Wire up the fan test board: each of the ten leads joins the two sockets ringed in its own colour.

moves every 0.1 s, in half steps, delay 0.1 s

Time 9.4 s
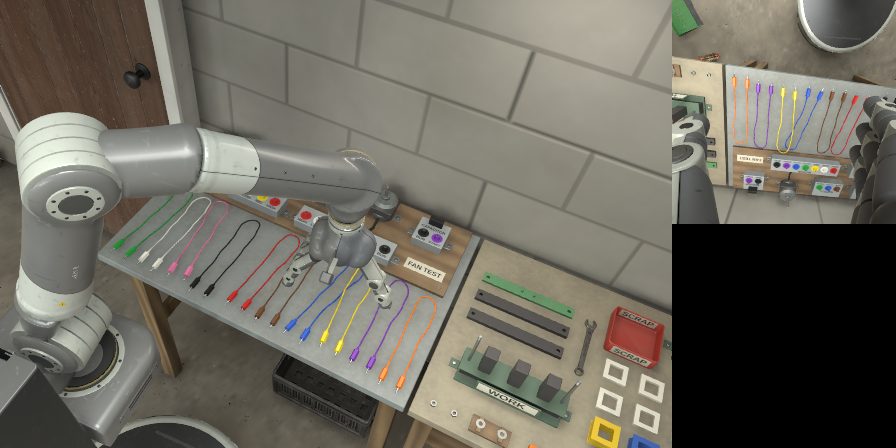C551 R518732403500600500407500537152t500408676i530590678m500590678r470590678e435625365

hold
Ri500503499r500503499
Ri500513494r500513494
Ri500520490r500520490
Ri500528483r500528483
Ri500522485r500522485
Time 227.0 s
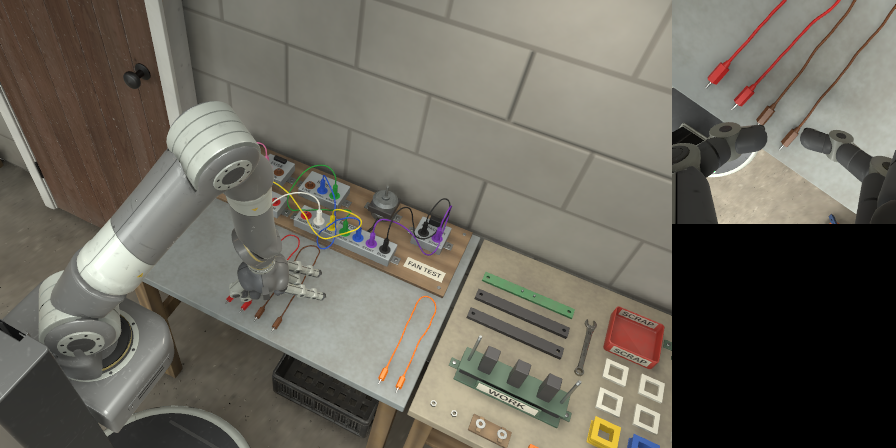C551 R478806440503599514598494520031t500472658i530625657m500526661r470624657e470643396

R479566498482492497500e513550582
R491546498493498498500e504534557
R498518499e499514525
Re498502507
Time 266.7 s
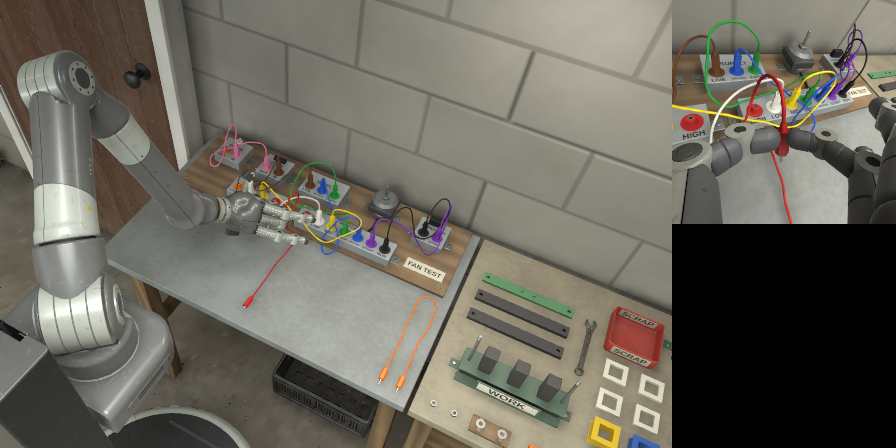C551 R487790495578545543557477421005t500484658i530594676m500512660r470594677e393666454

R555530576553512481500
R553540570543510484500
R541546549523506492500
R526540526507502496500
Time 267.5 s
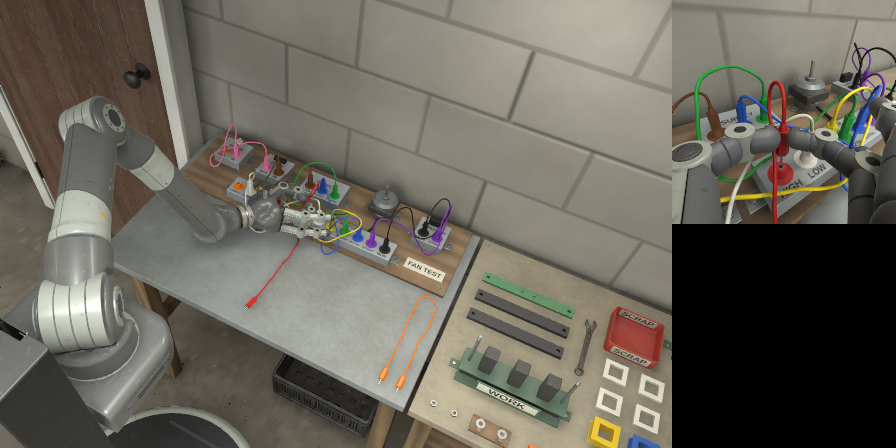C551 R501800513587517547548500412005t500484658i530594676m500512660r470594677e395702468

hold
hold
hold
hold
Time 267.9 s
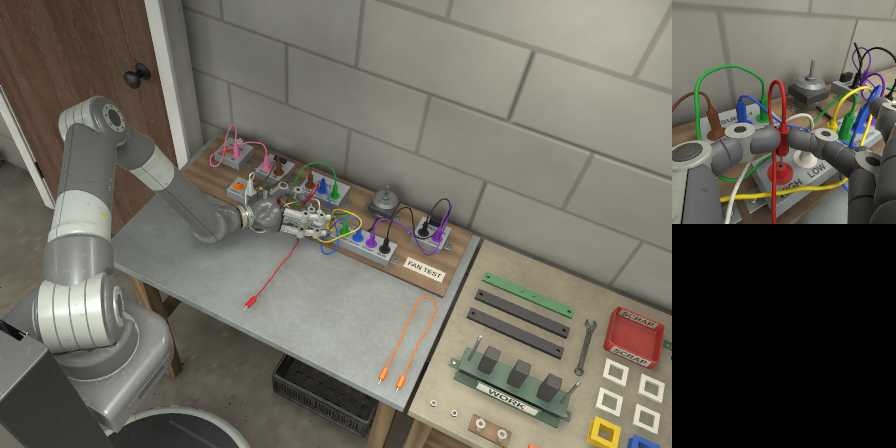C551 R501800513586517547548500412005t500484658i530594676m500512660r470594677e395702468

hold
hold
hold
hold
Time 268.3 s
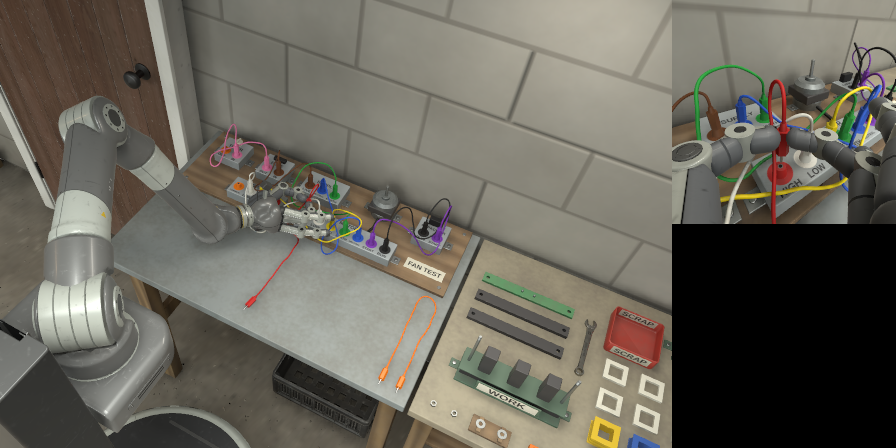C551 R501800513586517547548500412005t500484658i530594676m500512660r470594677e395702468

hold
hold
hold
hold
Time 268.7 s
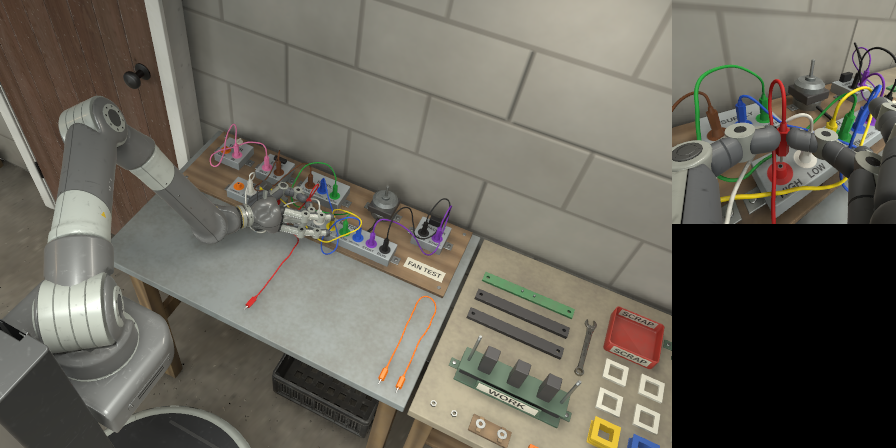C551 R501800513586517547548500412005t500484658i530594676m500512660r470594677e395702468

hold
hold
hold
hold
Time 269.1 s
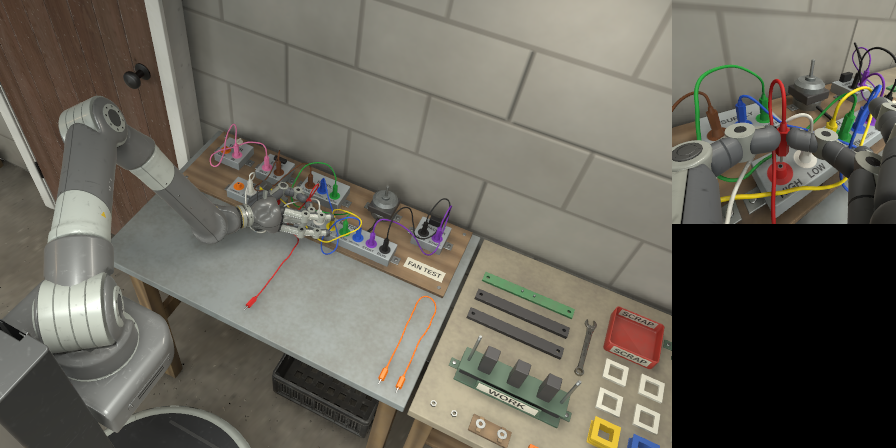C551 R501800513586517547548500412005t500484658i530594676m500512660r470594677e395702468

hold
hold
hold
hold
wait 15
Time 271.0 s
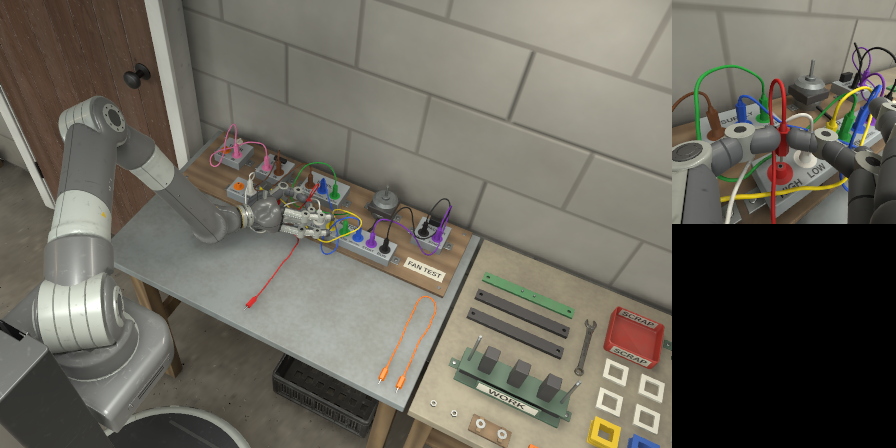C551 R501800513586517547548500412005t500484658i530594676m500512660r470594677e395702468

hold
hold
hold
hold
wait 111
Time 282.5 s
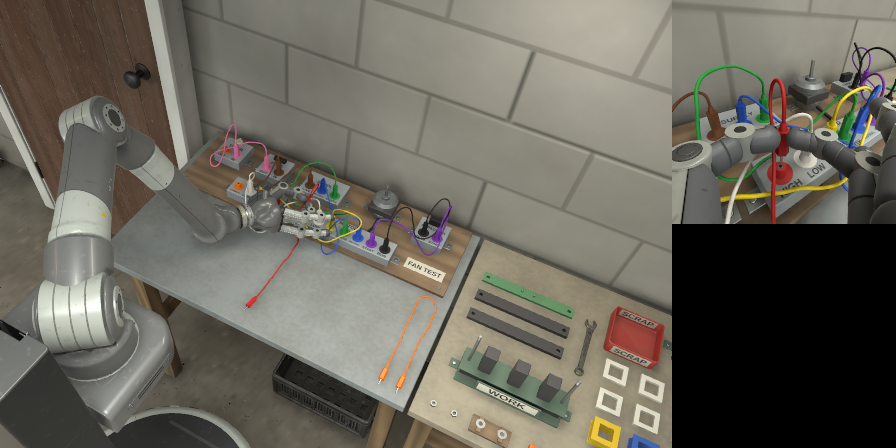C551 R501800513586517547548500412005t500484658i530594676m500512660r470594677e395702468

hold
hold
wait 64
R500506500
R501512502
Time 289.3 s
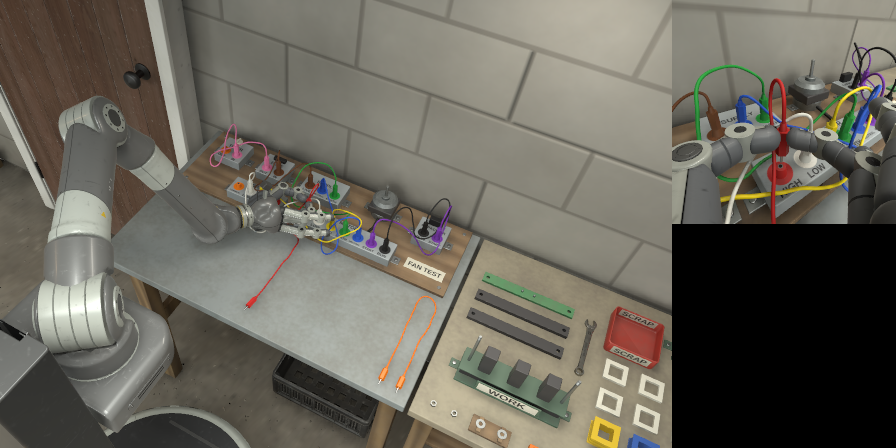C551 R501800513586517547548500412005t500484658i530594676m500512660r470594677e395702468

R501512502
R500508500
R500506500
R500504500
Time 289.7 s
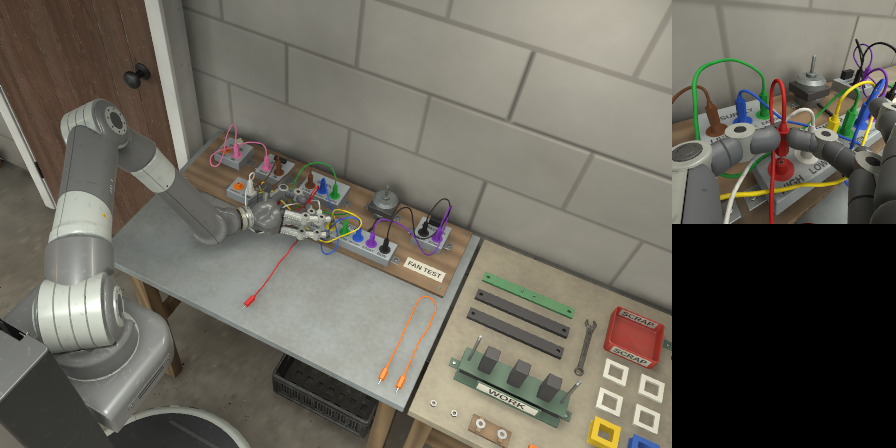C551 R501802513587517547548500412005t500484658i530594676m500512660r470594677e395704468

R495504495
R488504493
R490504494
R493502498
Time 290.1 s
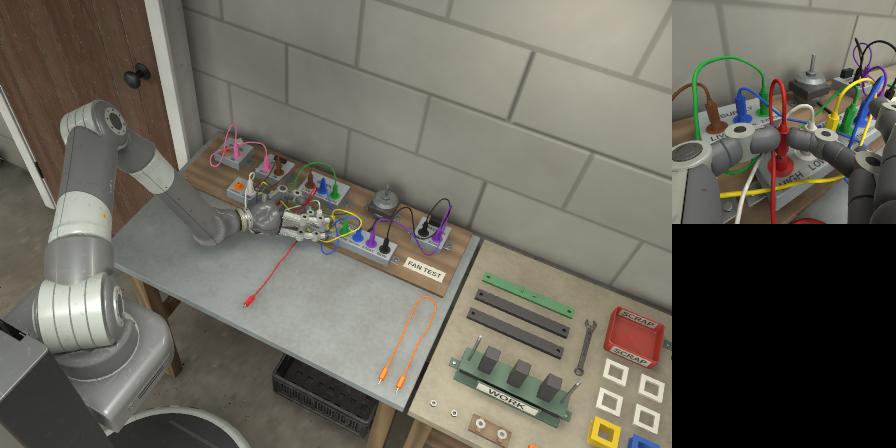C551 R500803513587517547548500412005t500484658i530594676m500512660r470594677e395705468

hold
hold
R495502497t500514491i500502499m500477485r500503498
R495504497t500519487m500470478
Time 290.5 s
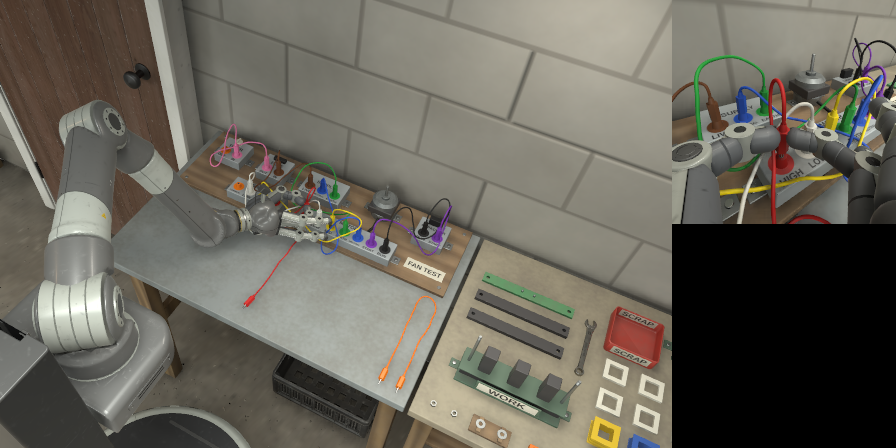C551 R500803513587517547548500412005t500484658i530595676m500512661r470594677e394705468

R495506497t500520487i500501500r500501499
R495510495m500469477
R495512495t500521486i500499501r500499501
R495514497
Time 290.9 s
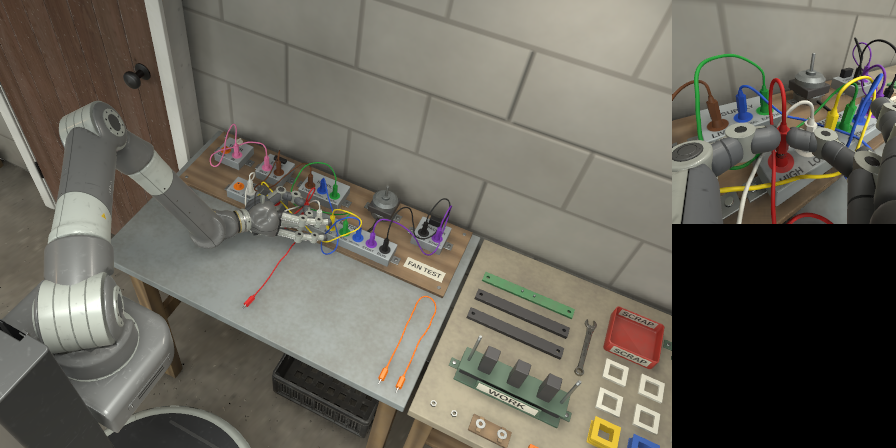C551 R500804512587516547548500412004t500484659i530596676m500512661r470596675e394705468

R495514497
R495516497i500499500m500468476r500499501
R495518497
R495520495
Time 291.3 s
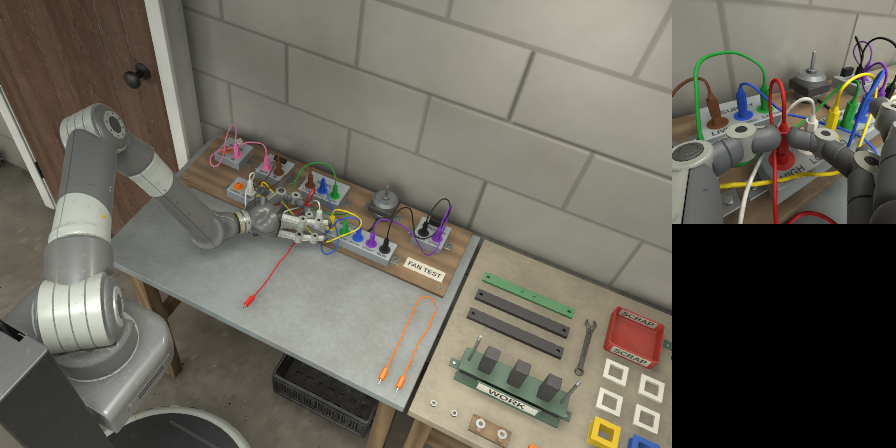C551 R500805513587516547548500412004t500485659i530595676m500512662r470595676e394707468

R496520495
R495518495
hold
hold
R495514495
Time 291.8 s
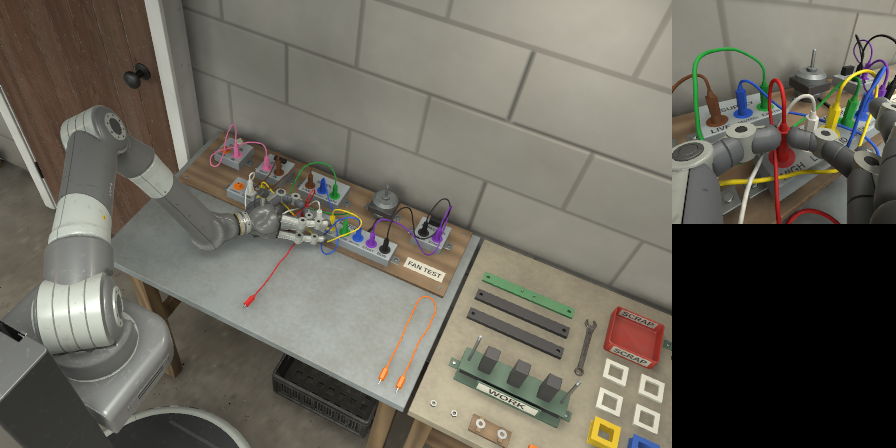C551 R500806513587516547548500412004t500485659i530594676m500512662r470595677e394708468

R495508495
hold
hold
R498504499t500519487i500503499m500470478r500503498
R500500500t500510493i500513493m500484488r500514492
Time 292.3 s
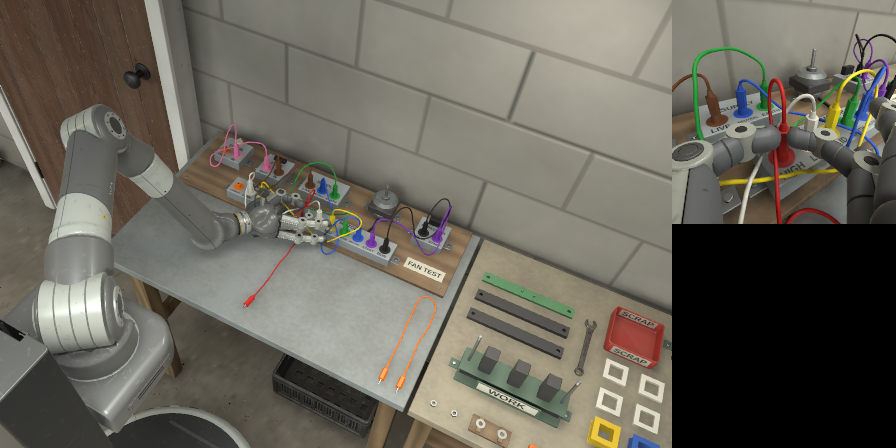C551 R500806513587516547548500412004t500485659i530594676m500512662r470595677e394708468

R500498500t500498498i500524485m500500496r500522487
Rt500494500m500507498r500517490
Rt500493500i500515490m500507499r500516489
R498498499t500494500i500507495m500507500r500511491
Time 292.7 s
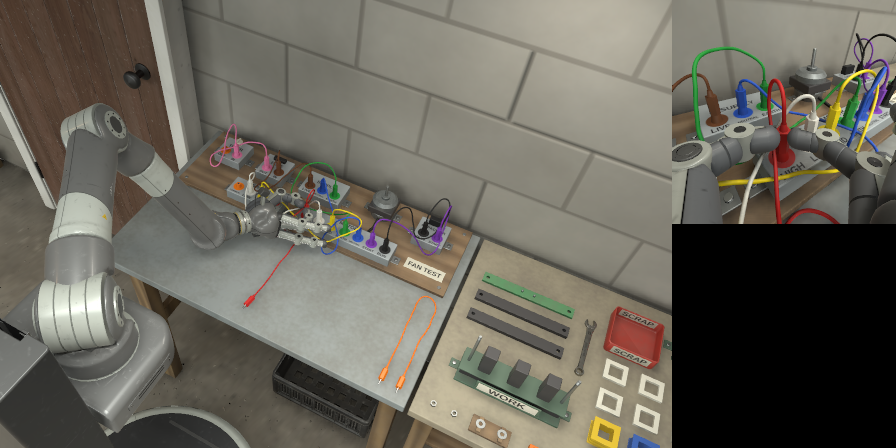C551 R500805513586517547548500412008t500483658i530614665m500514660r470614666e394707468

R493494496t500496499i500505496m500502500
R483484490t500497499i500504497
R468462482t500499500i500504497m500499500
R455444473497500503500t500501500
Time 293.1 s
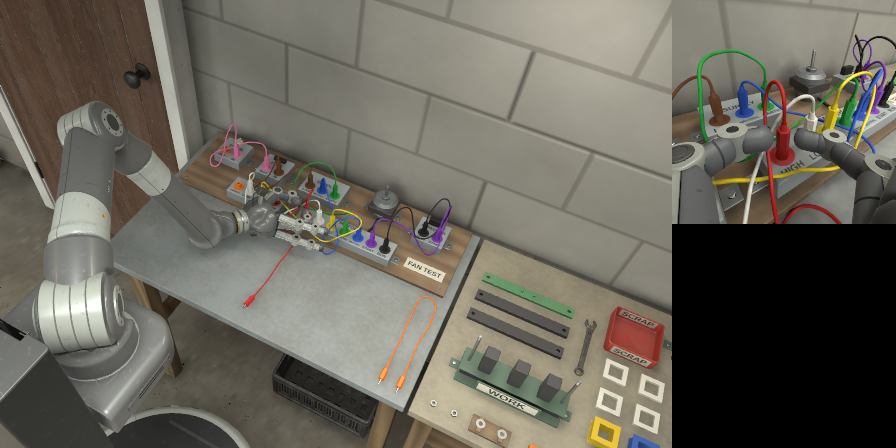C551 R498804512586517547548500412019t500477657i530623658m500519660r470624658e393705468

R453438459486498516500e454396463
R460444447474498532500t500502500e456372446
R468462438466498541500e476366438
R474482437463498546500e508376440
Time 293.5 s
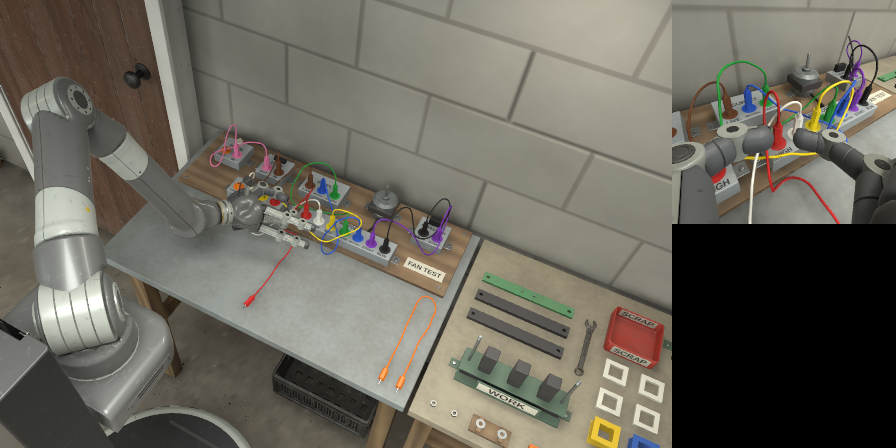C551 R488792503583533546550497413017t500478657i530625657m500519660r470624657e383683460

R481492441463500546500e542382442
R486494444466500543500e572390445
R489496447472500539500e577410449
R487498447475502538500
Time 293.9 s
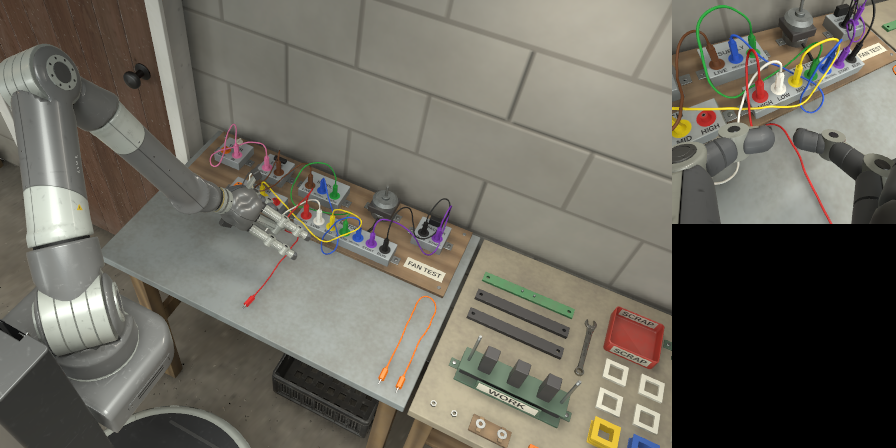C551 R482790490566567534552492415017t500479657i530625657m500519660r470624657e391658448

R485502446475504538500
R485504440478504539500
R484510428480500539500
R482516416479494537500e589462456
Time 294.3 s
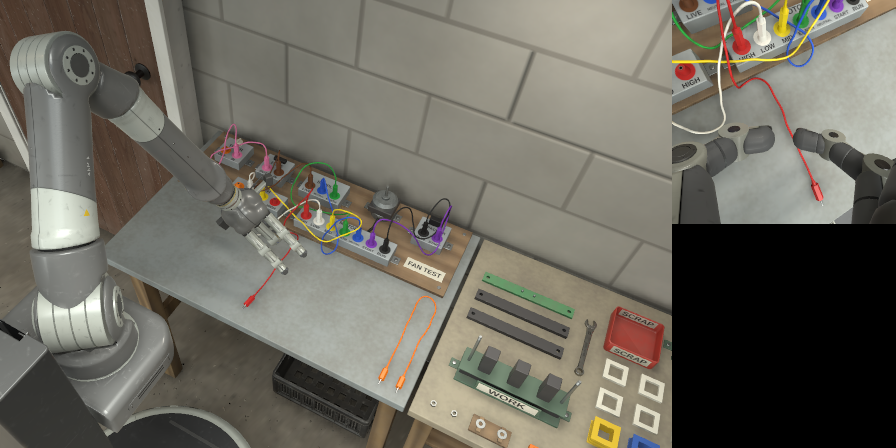C551 R478791477544587520553492416017t500479657i530625657m500519660r470624657e405645438

R479528412476482534500e584480468
R478544415473468530500e585498486
R480562422472458527500e580522511
R485580438471454521500
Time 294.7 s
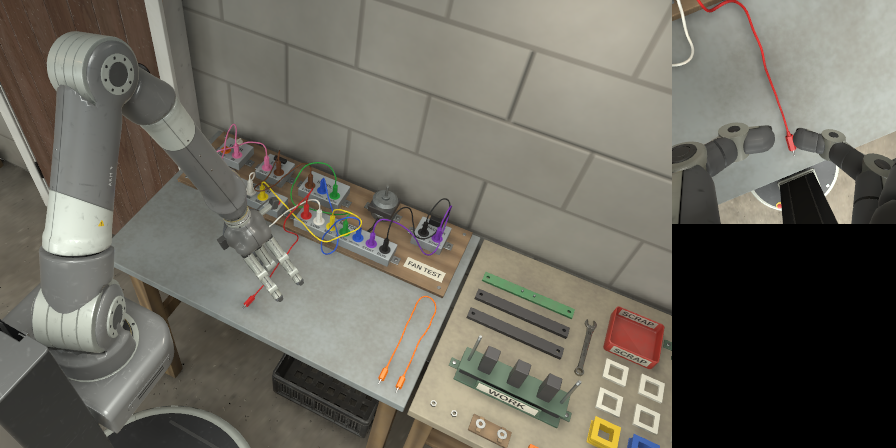C551 R473797458520598507566492425017t500479657i530625657m500519660r470624657e423640431

R489586460475462515500
R495574481488480508500
R500552492
R499522496500500500500
